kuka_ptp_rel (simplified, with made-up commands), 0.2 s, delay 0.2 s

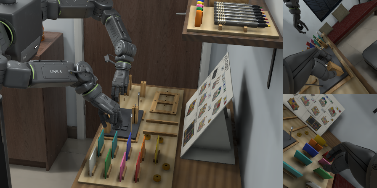R joints 107 69 -121 125 50 -57 71, 485 -263 161, 0 0 -100, 100 0 0, 18, tips 13 24 105, 20 55 106, 5 55 105, -8 34 56, -18 32 50. L joints 85 46 -108 105 108 -40 -46, 442 89 82, -1 0 -100, 2 100 0, 19, tips 12 -23 104, 20 -54 105, 5 -54 105, -8 -36 47, -18 -35 43. Torso joints 785. Base. Camera 726 -1442 868, -11 89 -44, 99 14 4

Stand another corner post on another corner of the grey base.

R: GRIP(18.7)
L: PTP_REL {A1 -0.05, A2 0.02, A3 0.10, A4 -0.08, A5 0.07, A6 -0.10, A7 -0.11}
L: GRIP(26.9)
L: SET_thumb({thumb_x -0.3, thumb_y 4.5, thumb_z 0.2})
L: SET_index({index_x 0.1, index_y -4.6, index_z -0.1})
L: SET_middle({middle_x 0.1, middle_y -5.3, middle_z 0.1})
